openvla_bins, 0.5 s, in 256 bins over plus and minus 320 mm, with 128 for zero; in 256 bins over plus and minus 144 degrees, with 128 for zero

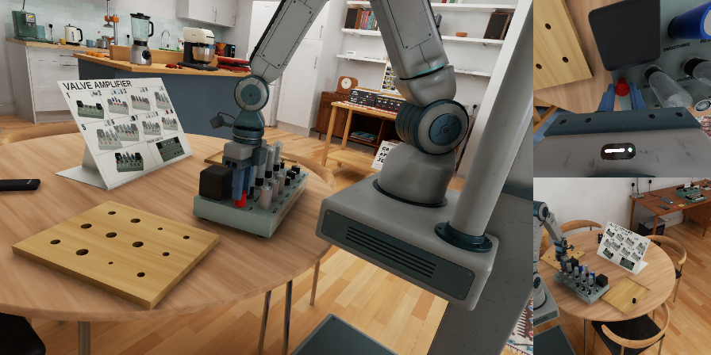R -58 33 748, -13 93 35, 46 -26 85, 25. Base. Camera 1128, 13 -93 -35

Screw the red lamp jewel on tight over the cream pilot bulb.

128 128 128 122 170 145 0 128 128 128
